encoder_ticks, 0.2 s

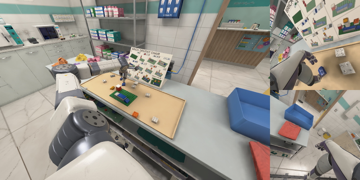R joints -50 79 98 115 94 -100 15, 351 -486 308, 0 0 -100, 100 0 0, 96, tips 15 -12 123, 21 106 124, 4 106 125, -13 107 122, -28 104 102. L joints 43 90 -49 90 55 -68 55, 465 677 67, -11 10 -99, -65 -76 0, 43, tips 15 -18 124, 23 -76 125, 6 -76 125, -10 -40 67, -22 -39 60. Torso joints 655. Base. Head 52 39. Camera 103 67 517, 48 61 -63, 78 -62 0
1478,2951,3166,3359,3122,907,2218,96,15,-12,123,21,106,124,4,106,125,-13,107,122,-28,104,102,2540,3072,1492,3067,2671,1279,2674,43,15,-18,124,23,-76,125,6,-76,125,-10,-40,67,-22,-39,60,655,0,0,2048,2636,2492

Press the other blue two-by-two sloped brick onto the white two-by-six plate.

1479,2951,3166,3359,3122,907,2218,96,15,-12,123,21,106,124,4,106,125,-13,107,122,-28,104,102,2516,3062,1473,3068,2642,1286,2741,43,15,-18,124,23,-76,125,6,-76,125,-10,-40,67,-21,-39,60,655,0,0,2048,2635,2492
